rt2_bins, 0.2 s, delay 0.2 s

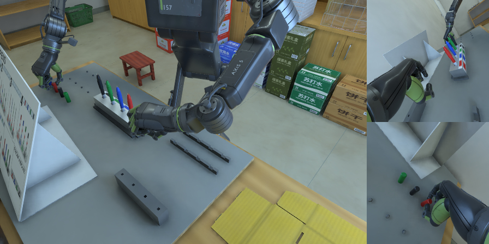R 385 -432 851, 0 0 -100, 98 -19 0, 3, tips 18 34 106, 18 59 108, 6 45 63, -10 42 56, -22 42 51. L 582 51 925, 0 -52 -85, -2 85 -52, 10, tips 17 -29 107, 18 -65 108, 7 -44 74, -10 -40 66, -22 -39 60. Base. Camera 981 314 1361, -71 -26 -66, -32 95 -3

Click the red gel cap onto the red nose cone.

0 130 134 149 128 128 128 255 128 128 128 128 128 128 128 128 128 128 128 128 128 128 128 128 128 128 128 128 128 229 128 128 128 128 128 128 128 128 128 128 128 128 128 128 128 128 128 128
